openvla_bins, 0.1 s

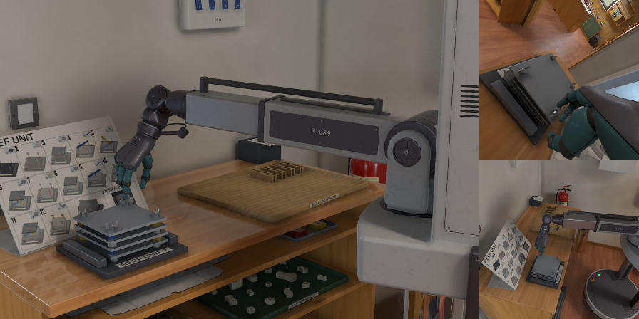R -265 71 1679, -6 87 49, -63 35 -69, 39, tips 15 27 122, 25 93 122, 7 68 122, -9 31 78, -19 32 70. Base. Camera 627, -1 -97 -25

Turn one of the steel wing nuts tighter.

127 131 129 128 130 128 107 128 128 128 128 128 128 128 128 128 128 128 128 128 128 128 128 128 128
